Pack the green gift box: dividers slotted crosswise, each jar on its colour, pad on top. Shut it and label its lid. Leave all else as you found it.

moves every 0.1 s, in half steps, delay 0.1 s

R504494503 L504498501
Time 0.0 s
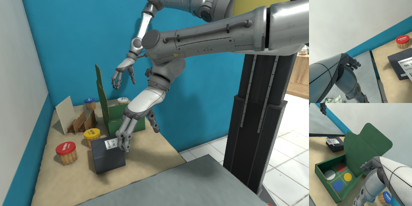C523 R459566478500600500425500433104t509490633i525612635m507613635r489613631e508450542 L487570352500600500575500567104t509510633i525388635m507387635r489387631e576494321

L504500501502500500500
L510504504510498502500
L520514512522492502500
R506494501 L533522520536486504500e530526479
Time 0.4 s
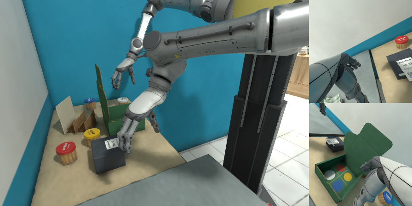C523 R459566478500600500425500433104t509490633i525612635m507613635r489613631e508450542 L488571353500600505574497568104t509510633i525388635m507387635r489387631e577495320

L544526528550480505500e546534468
L553522532564472507500e564544460
L561514535576464507500e583554456
L567500534588454507500e602560453
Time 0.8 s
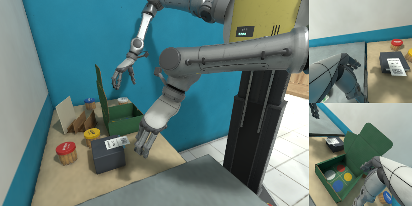C523 R459566478500600500425500433104t509490633i525612635m507613635r489613631e508450542 L497576361491590544562471573104t509510633i525388635m507387635r489387631e587502313

L571480525599444505500e622562454
L572460507605436504500e639560460
L574442481609426501500e656554467
L578430451614418498500e671546475
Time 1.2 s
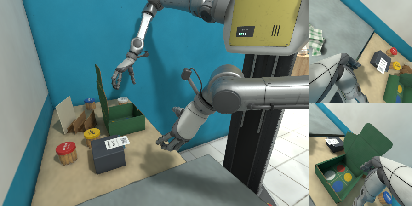C523 R459566477500600500425500433104t509490633i525612635m507613635r489613631e508450542 L508570367464548580537429559104t509510633i525388635m507387635r489387631e613514303

L583424419618412496500e681534487
L593426388619406495500e687518498
L605438364615404492500e687500511
L620452350611402491500e681484524
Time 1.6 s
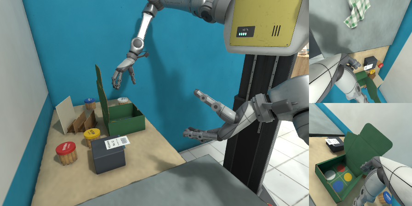C523 R459566478500600500425500433104t509490633i525612635m507613635r489613631e508450542 L527550345411483542513402488104t509510633i525388635m507387635r489387631e651520298

L633470347607402490500e671468532
L643486355601404489500e655456540
L653504367593404488500e637444542
L658516388585406491500e615428539
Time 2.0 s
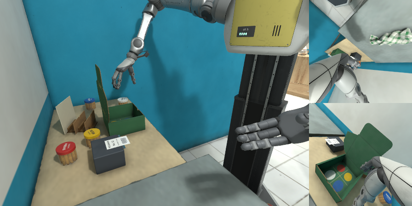C523 R459566478500600500425500434104t509490633i525612635m507613635r489613631e508451542 L556545309409492459535432436104t509510633i525388635m507387635r489387631e687510303

L658524410575410489500e593422535
L654526434563416487500e572416529
L646528457553422485500
L633524473543428485500
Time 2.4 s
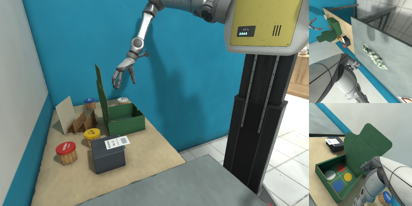C523 R459566478500600500425500433104t509490633i525612635m507613635r489613631e508450542 L591552290452534419572462442104t509510633i525388635m507387635r489387631e709492310

L616520486535438486500
L598514497526450488500
L579512504520460489500
L556508504514470490500e505474505
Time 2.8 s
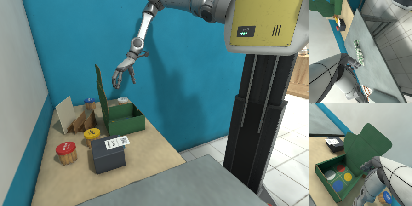C523 R459566478500600500425500434104t509490633i525612635m507613635r489613631e508450542 L616557287492557418588466467104t509510633i525388635m507387635r489387631e715475313

L534502504507482493500
L516500503
hold
hold
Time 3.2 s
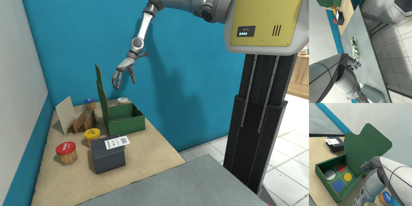C523 R459566478500600500425500434104t509490633i525612635m507613635r489613631e508450542 L622558288503561421590464475104t509510633i525388635m507387635r489387631e715471314

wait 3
L504498501
L506498501
hold
hold
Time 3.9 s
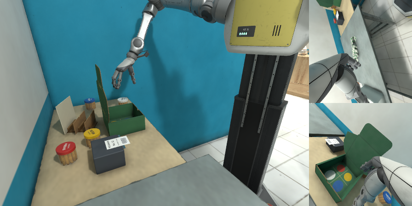C523 R459566478500600500425500433104t509490633i525612635m507613635r489613631e508450542 L622558288503561421590463475104t509510633i525388635m507387635r489387631e715470314

hold
hold
R506500499498500502500
R509502495493502503500
R511504494491504503500
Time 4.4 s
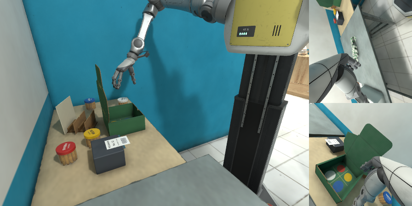C523 R460566477500600499425499434104t509490633i525612635m507613635r489613631e509451543 L622558288503561421590463475104t509510633i525388635m507387635r489387631e715470314

R516508491487504502500e526544535
R519512487485506503500e532562540
R521514483483508505500e537568543
R525514476481510505500e545580544
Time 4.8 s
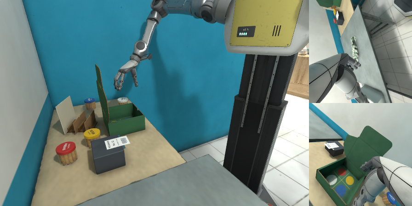C523 R462568475498600491423493437104t509490633i525612635m507613635r489613631e514460549 L622558288503561421590463475104t509510633i525388635m507387635r489387631e715470314

R527516472481510505500e554596540
R530516469481512507500e557604534
R533518463479512504500e564614528
R536518458479512502500e566620516
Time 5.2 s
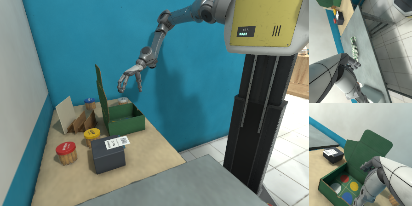C523 R468572467492597476418480446104t509490633i525612635m507613635r489613631e524479558 L622558288503561421590463475104t509510633i525388635m507387635r489387631e715470314

R539518450480514500500e570624504
R542516444480514499500e574628493
R543514441482512497500e577628479
R546512437483508495500e577624467
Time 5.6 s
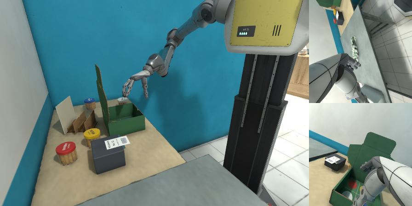C523 R476576457490593464414474457104t509490633i525612635m507613635r489613631e539506559 L622558288503561421590463475104t509510633i525388635m507387635r489387631e715471314

R549508431483506495500e575618454
R549502427485506493500e571610443
R548496425485502493500e566598436
R545492427485500493500e563586432
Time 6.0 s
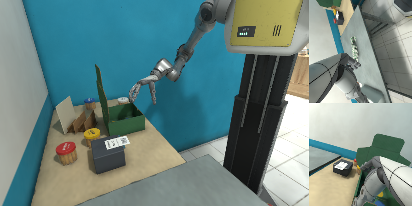C523 R486578441492588453410473465104t509490633i525612635m507613635r489613631e556532550 L623558288503561421590463475104t509510633i525388635m507387635r489387631e715470314

R545488431485498493500e557576431
R542484434487496494500e551564432 L500498502
R537482441487496494500e544552437
R531482449489496494500e536540443
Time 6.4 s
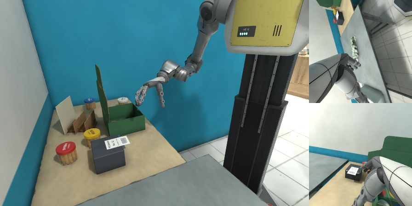C523 R497575423497582443409474467104t509490633i525612635m507613635r489613631e568549534 L623558288503561421590463475104t509510633i525388635m507387635r489387631e715471314

R527482460490494496500e529532452
R519484471492496499500e523524463
R514488480494498499500e515514474
R508494491e506506487
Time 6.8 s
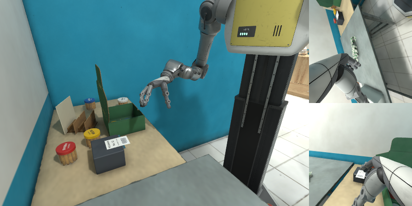C523 R502571414501578438410474466104t509490633i525612635m507613635r489613631e575557524 L623559288503561421590464475104t509510633i525388635m507387635r489387631e715471314

R502498500e501502496
Re498500500
hold
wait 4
R501498506
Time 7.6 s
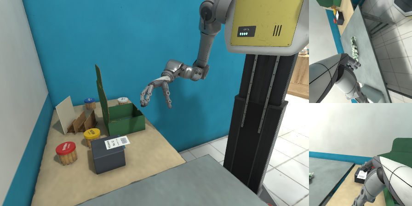C523 R503571413501578437410474466104t509490633i525612635m507613635r489613631e576558522 L623558288503561421590463475104t509510633i525388635m507387635r489387631e715471314

hold
hold
hold
B502497496
B507491486
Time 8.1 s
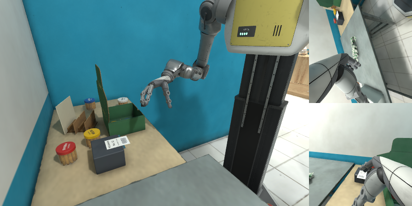C523 R503570413501578437410474466104t509490633i525612635m507613635r489613631e576557522 L623558288503561421590463475104t509510633i525388635m507387635r489387631e715471314

B514483474
B520475462
B525468451
B530462441
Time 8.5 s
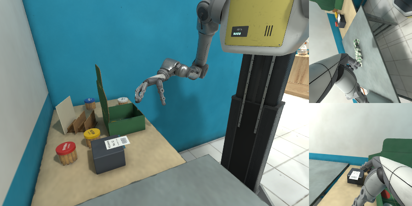C523 R493570424496578437408473473104t509490633i525612635m507613635r489613631e574557528 L604558290497561421588464468104t509510633i525388635m507387635r489387631e697471309

B533457434
L500498502500498500500 B535453429
B537450426
B537450425
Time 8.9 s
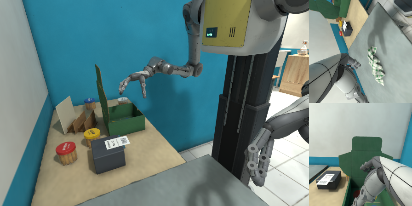C523 R469570455484578439404474491104t509490633i525612635m507613635r489613631e569557541 L551559302482561423580464452104t509510633i525388635m507387635r489387631e647471302

B536451426
B535453429
B533457434
B529462442
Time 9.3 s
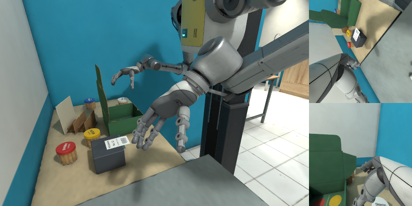C523 R450571496471578444404474513104t509490633i525612635m507613635r489613631e567557557 L495558329465561429567464436104t509510633i525388635m507387635r489387631e589471307

B525468451
B520475461
B514483473
B507491486
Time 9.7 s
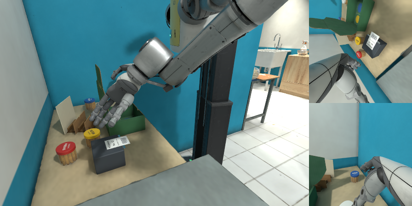C523 R442571527463578449407474528104t509490633i525612635m507613635r489613631e568557568 L461558354455561435557463426104t509510633i525388635m507387635r489387631e551471318

hold
hold
hold
hold
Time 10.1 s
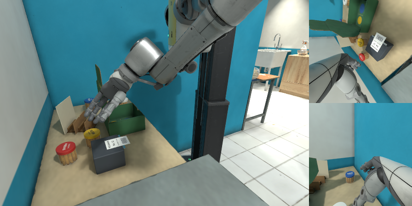C523 R442570532462578450408474530104t509490633i525612635m507613635r489613631e568557570 L457558359453561436555463425104t509510633i525388635m507387635r489387631e545471321

hold
hold
hold
hold
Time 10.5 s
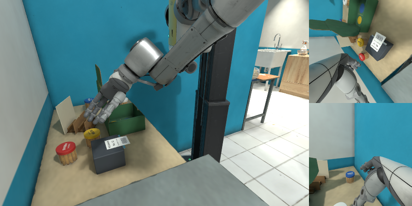C523 R442570531462578450408474530104t509490633i525612635m507613635r489613631e568558570 L456558358453561436555464425104t509510633i525388635m507387635r489387631e545471320

R489500484t500501500i500499500m500498500r500498500 L488506510499512494500t500498500i500502500m500502500r500502500
R471502467t501505501i500495501m500495500r500495500 L472516521500524490500t501495501i500505501m500505500r500505500
R452504451t501508500i500492500m500492500r500492500 L463520528500530486500t501492500i500508500m500508500r500508500
R438506438t502510500i500490500m500490500r500490500 L460520532501534484500t501491500i500509500m500510500r500510500
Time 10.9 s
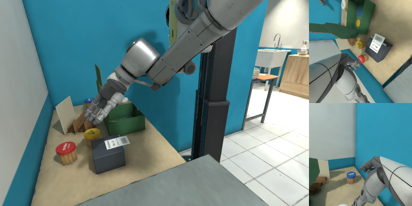C523 R440571529461578450408474530104t509491633i525611635m507612635r489612631e564560567 L455560360451562439549462422103t509508633i525390635m506389635r489388631e543473320

R428508435498496500500t502510500i500490500m500489500r500490500 L460520533501534484500t502490500i500510500m500511500r500510500
R422508437494492499500t502510500i500491500m500489500r500490500 L464520534500534486500t502490500i500509500m500511500r500510500
R416510449489488496500t502510500i500490500m500490500r500490500 L465518537500534486500t502490500i500510500m500511500r500510500
R410512456487484496500t502510500i500490500m500490500r500489500 L465516538501534484500t502490500i500510500m500510500r500511500
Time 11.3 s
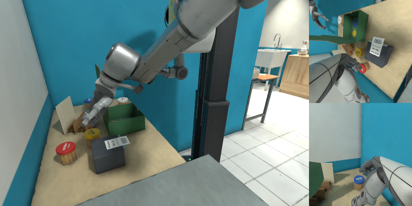C523 R423573513464577448407475528076t511505634i525597636m506597635r489598631e546567557 L444566368444569454520457412076t511495634i525403636m506403635r489402631e533477320

R408514459485482495500t502510500i500489500m500489500r500489500 L465516538501532484500t502489500i500511500m500510500r500511500
R410516456485482495500t502511501i500489500m500489500r500489500 L465516538501532484500t502489500i500511500m500510500r500511500
R428514439484482497500t502510501i500489500m500489500r500489500 L467516539499534484500t502490500i500511500m500511500r500511500
R449510422484482497500t501509500i500490500m500489500r500489500 L468516541501534484500t501491501i500511500m500511500r500511500
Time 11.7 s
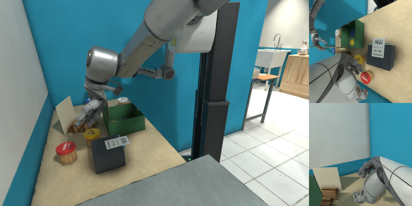C523 R406576503473573437404481519052t513516634i525585636m506585635r489585631e521567560 L437570375443575467496457410052t513483634i525415636m506415635r489415631e519478322

R469508409485482495500t501508500i500494500m500495500r500495500e432490482 L470514541501534484500t501492501i500505500m500505500r500505500
R487508402485482495500t501504500i500496500m500496500r500496500 L470512543499534484500t500498500i500504500m500504500r500504500
R497510402484482497500t501503500 L471510548499534484500t501497500
R502518407484482497500t500508498i500494499m500496499 L471510550501532482500t500493498i500505499m500503499
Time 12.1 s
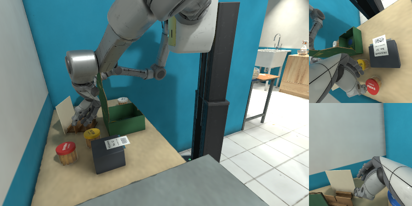C523 R396578481487565425401486505029t515528634i525573636m506574635r489574631e506565556 L428575386446582483464459416030t515472635i525427636m506426635r489426631e503480326

R504532430489484496500t500501500i500499500m500499500 L473510550501532482500t500499500i500501500m500501500
R504544456490490496500 L473510550499534484500t500501500
R503546480494494499500 L475508550499534484500
R505540497t500499500 L477506553501534484500
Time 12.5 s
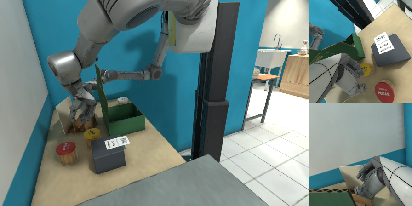C523 R396585465497558418401489495024t515531634i525571636m506571635r489572631e499563551 L422578397454589496439466429025t515470634i525429636m506428635r489428631e487484334

R503522505 L478506555500532486500
R504506503 L478506555498532486500
L480504553499534484500
L480504555499534484500
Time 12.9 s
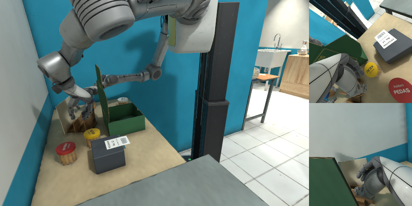C523 R396591464498557418401489494025t515530634i525571636m506571635r489572631e499563551 L417580409466594507419474447026t515471634i525429636m506428635r489428631e473489345

L482504556498532486500
L484504556498532486500
L486504556498534486500e443516583
L488506559498534486500t500499500e446516590
